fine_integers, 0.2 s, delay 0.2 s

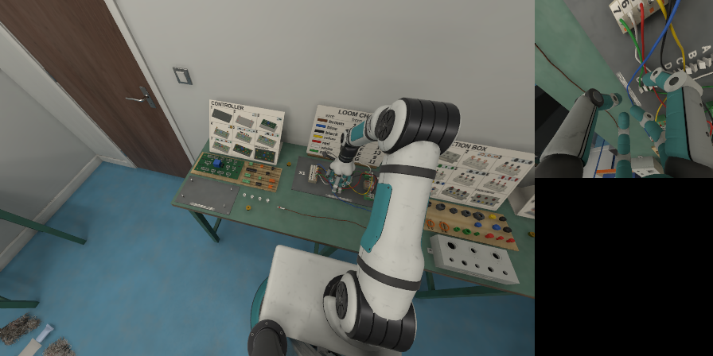R 579 4 968, -16 -7 -98, 9 -99 6, 20, tips 0 -18 147, 53 -17 147, 11 14 146, -10 15 147, -55 -18 147. Base. Camera 12 205 1760, 53 14 -83, 25 -97 0
57935,398,96807,30637,1370,-2517,2005,0,-1816,14661,5347,-1717,14660,1068,1445,14644,-1044,1460,14655,-5488,-1755,14727,0,0,0

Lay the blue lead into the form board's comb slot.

57815,334,94854,30663,1046,-2656,2002,0,-1825,14646,5308,-1702,14654,1026,1406,14597,-1034,1459,14659,-5247,-1675,14648,-8,-1,-2
